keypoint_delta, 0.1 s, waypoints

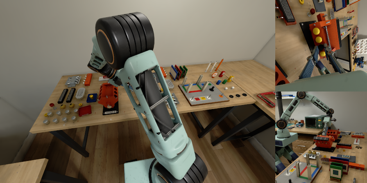R -6 466 488, 70 71 10, 70 -71 11, 22. Base. Camera 1392, 0 71 70, 100 0 0

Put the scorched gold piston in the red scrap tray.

R500500500507493501493507499 B500499501
